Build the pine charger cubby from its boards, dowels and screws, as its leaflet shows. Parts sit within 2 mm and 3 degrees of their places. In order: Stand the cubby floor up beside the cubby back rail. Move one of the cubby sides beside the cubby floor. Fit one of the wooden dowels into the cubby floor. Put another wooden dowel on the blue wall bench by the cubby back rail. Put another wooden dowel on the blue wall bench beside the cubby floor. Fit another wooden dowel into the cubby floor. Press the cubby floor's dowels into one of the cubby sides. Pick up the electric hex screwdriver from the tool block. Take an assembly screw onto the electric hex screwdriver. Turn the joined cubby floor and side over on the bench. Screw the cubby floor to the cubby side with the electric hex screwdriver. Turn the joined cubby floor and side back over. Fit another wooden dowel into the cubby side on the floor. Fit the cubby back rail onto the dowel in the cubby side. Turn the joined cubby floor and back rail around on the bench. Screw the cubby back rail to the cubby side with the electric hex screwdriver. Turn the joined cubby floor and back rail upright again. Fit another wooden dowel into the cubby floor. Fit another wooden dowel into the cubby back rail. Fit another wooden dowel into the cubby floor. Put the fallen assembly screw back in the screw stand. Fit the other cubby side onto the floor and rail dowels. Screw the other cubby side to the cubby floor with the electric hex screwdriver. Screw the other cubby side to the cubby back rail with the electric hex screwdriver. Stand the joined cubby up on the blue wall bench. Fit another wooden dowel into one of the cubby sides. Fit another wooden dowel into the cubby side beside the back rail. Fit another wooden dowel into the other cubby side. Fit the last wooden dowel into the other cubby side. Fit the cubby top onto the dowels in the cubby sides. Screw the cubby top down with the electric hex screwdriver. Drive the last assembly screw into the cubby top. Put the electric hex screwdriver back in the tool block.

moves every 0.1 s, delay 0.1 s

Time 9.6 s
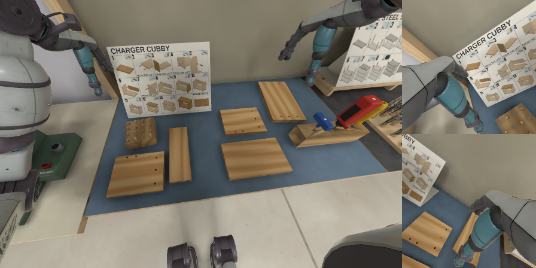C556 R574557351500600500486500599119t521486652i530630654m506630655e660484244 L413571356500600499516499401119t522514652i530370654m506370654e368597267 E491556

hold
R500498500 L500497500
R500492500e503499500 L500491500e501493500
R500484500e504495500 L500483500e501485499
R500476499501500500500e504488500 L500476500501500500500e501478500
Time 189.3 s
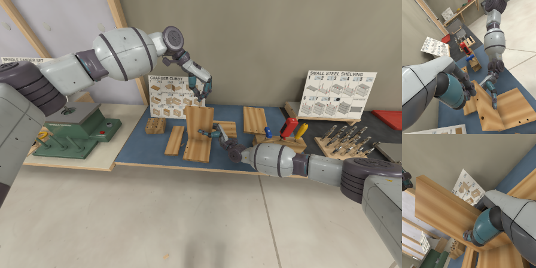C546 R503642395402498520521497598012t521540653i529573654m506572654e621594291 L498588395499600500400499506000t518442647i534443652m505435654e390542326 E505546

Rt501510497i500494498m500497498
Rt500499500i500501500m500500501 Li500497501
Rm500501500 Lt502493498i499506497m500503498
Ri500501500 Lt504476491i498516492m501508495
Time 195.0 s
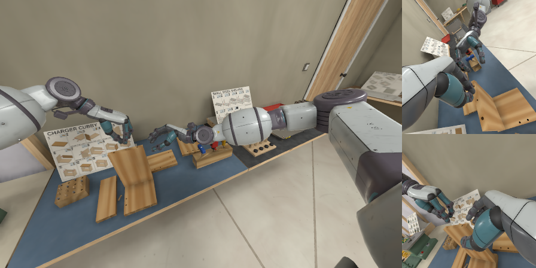C535 R446600373416539463456490589046t521524653i530591655m506591654e606547345 L411593368500600499411499453000t520449652i531436655m505436654e356547254 E473535

R504472497504498493500
R504472497505498493500
R504470497505498492500
R504468496505498492500
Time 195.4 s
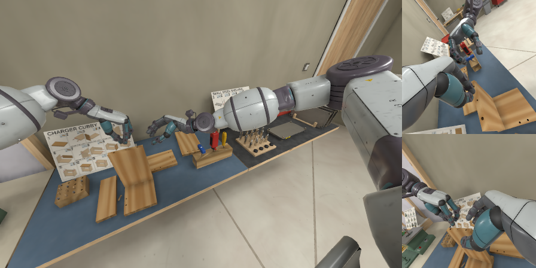C535 R448589372421549463453489587046t521524653i530591655m506591654e604526344 L411593368500600499411499453000t520449652i531436655m505436654e356547254 E473535

R505466497505498491500
R507466497506498490500 Li499503499
R511464500507497489500
R514463503508496487500
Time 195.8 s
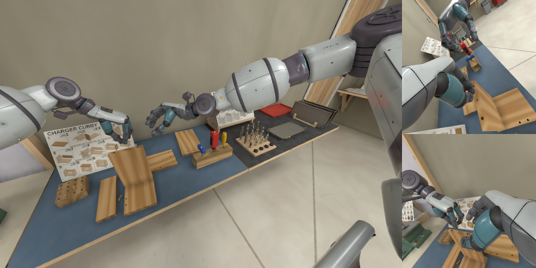C535 R451575371428560465449488585046t521524653i530591655m506591654e601502338 L411593368500600499411499453000t520449652i531436655m505436654e356547254 E473535

R521467508509496486500e509467477
R526471514510496484500e520489483
R534481522511496483500e528512491
R537485527511496483500e530526497
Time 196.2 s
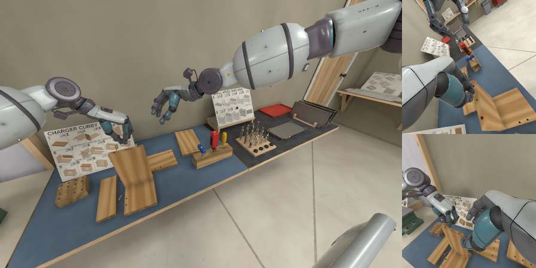C535 R460563375444577470442489581046t521524653i530591655m506591654e605489330 L411593369500600499412499453000t520449652i530436655m505436654e356547254 E473535

R539494529510496484500e527535502
R540496531510496484500e523535503 Li500502499
R540498531511495484500e519533503
R540498530511495484500e513530504
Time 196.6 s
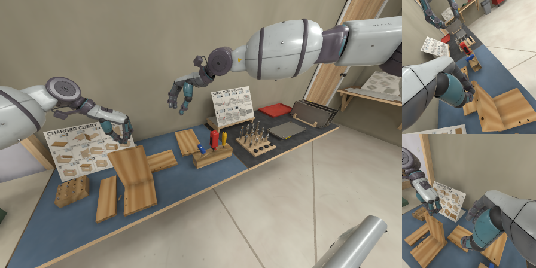C535 R478561387464591480436492576046t521524653i530591655m506591654e616501329 L411593368499600499412499453000t520449652i531436655m505436654e356547254 E473535

R540499530511496484500e510528504
R540498531510496484500e507524504
R540499531510496484500e505516502
R539500530510496484500e503503499
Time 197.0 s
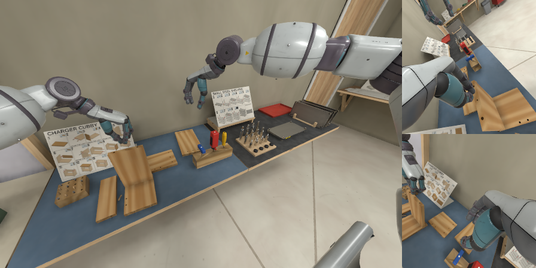C535 R496561400487599492430496571046t521524653i530591655m506591654e621512331 L411593368500600499412499453000t520449652i531436655m505436654e356547254 E473535

R526500520508497489500e501499499
R510499508e499498500
R501500501501499498500
hold
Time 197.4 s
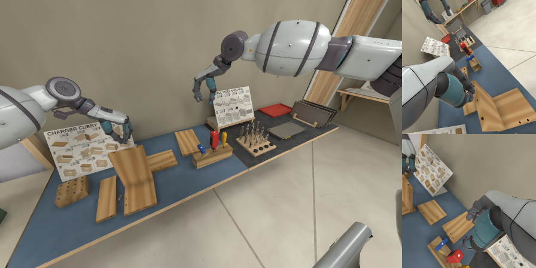C535 R506561407499600500428500569046t521524653i530591655m506591654e622514330 L411593368500600499412499453000t520449652i531436655m505436654e356547254 E473535

Lt501499499
hold
hold
L516497507505500502500t501500500i500501500
L531495516512501503500t501506501i500495501m500494501
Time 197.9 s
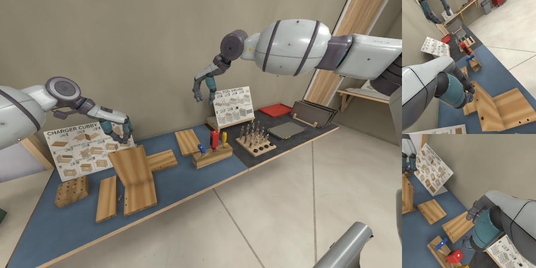C535 R506561407500600500427500569046t521524653i530591655m506591654e622513330 L411593368500600499412499453000t520449652i531436655m505436654e356547254 E473535

L544497521516502505500t501513501i500489500m500485501e506498509
R501501500 L547503523518502506500t501516501i501483500m500484500e507499511
L550506524519502506500i500486500m500487500e509501513
L549507524520503505500t501507501i499491500e510504515
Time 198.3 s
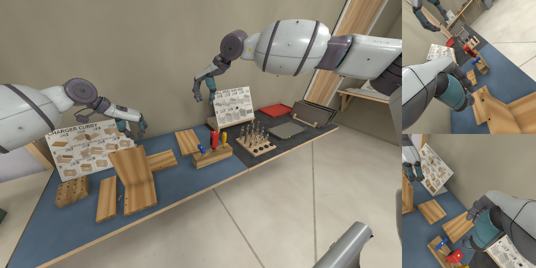C535 R506561407500600500427500569046t521524653i530591655m506591654e622513330 L426592377493598518411502455014t521460653i531426655m505424654e358546258 E473535

L548506524520503505500e511503515
L549507524520503505500e513505517
L549507524520502506500e516506520
L550508524520502506500e519511523
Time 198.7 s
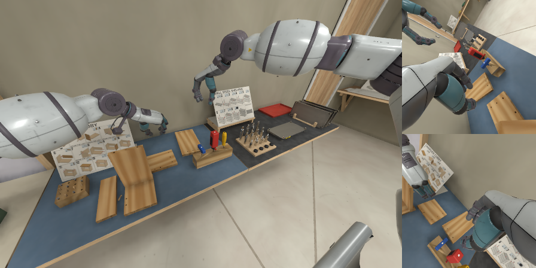C535 R506561407500600500427500569046t521524653i530591655m506591654e622513330 L446595388487589543409507459029t521467654i530418655m505418655e363548265 E473535

L550509524520503505500e521518523
L550508525520503505500
L549507525520502506500
L549509525520502506500
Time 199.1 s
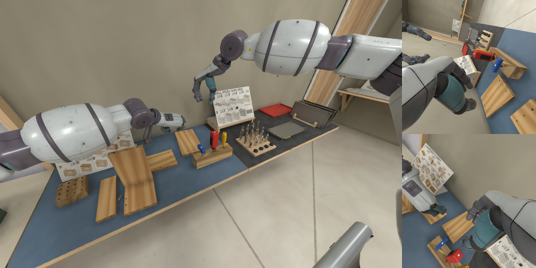C535 R506561407500600500427500569046t521524653i530591655m506591654e622513330 L465597399482573566407510464029t521467654i530418655m505417655e372554274 E473535

L548509525521503506500
L548509526521503506500
L549509526520502506500
L549508526520502505500
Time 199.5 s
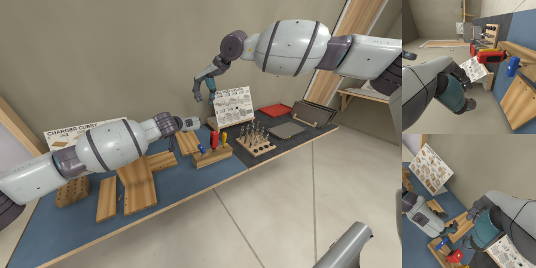C535 R506561407500600500427500569046t521524653i530591655m506591654e622513330 L484600411480552583405511470029t521467654i530418655m505417655e386572283 E473535

R500500500 L548509526521502506500e550554511
L548510526521502506500e555553508
L548509526521502506500
L545508524519502505500e561547501
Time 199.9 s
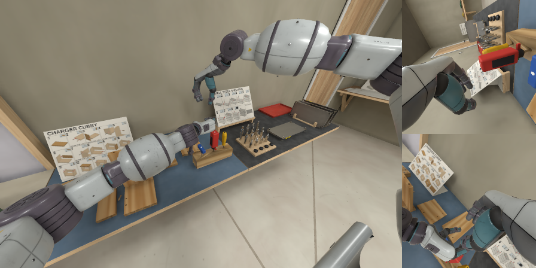C535 R506561407500600500427500569046t521524653i530591655m506591654e622513330 L504602422479527594404510476029t521467654i530418655m505417655e406592289 E473535

L529507515513501504500e541530500
L512503506e517513499
Le503505499
hold
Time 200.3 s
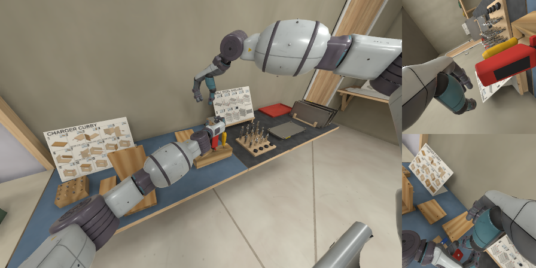C535 R506561407500600500427500569046t521524653i530591655m506591654e621513330 L516604429480509598403509479029t521467654i530417655m505417655e422604289 E473535

hold
L501500500
L502500500
hold
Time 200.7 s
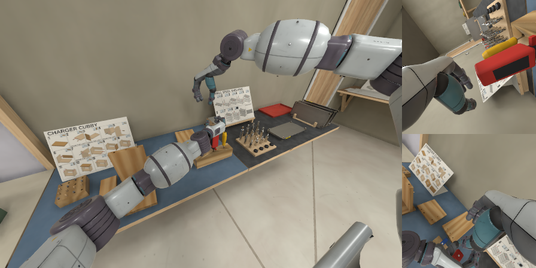C535 R506561407500600500427500569046t521524653i530591655m506591654e622513330 L516604429480508598403510479029t521467654i530417655m505417655e423604289 E473535

hold
hold
L501511505e504499501
L502523510e507500502
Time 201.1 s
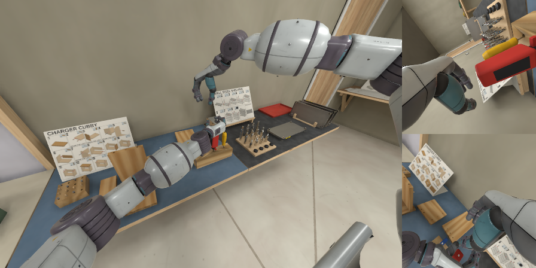C535 R506561407500600500427500569046t521524653i530591655m506591654e622513330 L517604429480508598403510479029t521467654i530417655m505417655e423604289 E473535

L502529510e509502502
L501527507e507505500
L500523503e505505498
L500522500e504505498
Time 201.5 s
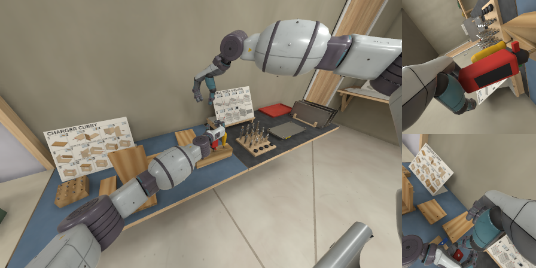C535 R506561407500600500427500569046t521524653i530591655m506591654e622513330 L517614432480508598403510479029t521467654i530417655m505417655e426605289 E473535

L500521500e503505498
L500522500499501500500e504505498
L499523500e504505497
L499521501e505505498
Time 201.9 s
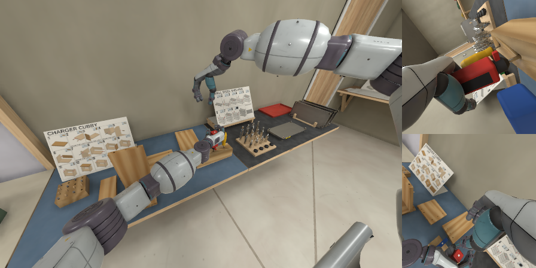C535 R506561407500600500427500569046t521524653i530591655m506591654e622513330 L517623432480508598403510479029t521467654i530417655m505417655e428607289 E473535

L500522500e505506499
L499520501e505504500
L498513504e504500501
L496506507e504497503
